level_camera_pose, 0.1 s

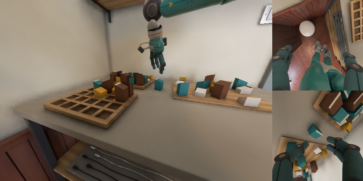R 116 52 483, 24 91 35, -22 -30 93, 46, tips 0 -32 145, 12 31 147, -12 31 146. L -285 -96 -8, -1 100 1, 67 0 74, 126, tips 0 75 145, 12 -74 147, -12 -74 147. Base. Head -26 20. Camera 977, 0 34 94, 100 0 0
R529513371524591535478470593046t500500500i500500500m500500500 L429476248499600501567500574126t500500500i500500500m500500500 B500500500 E500500

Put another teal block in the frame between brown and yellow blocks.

R530514373516596523506476597046
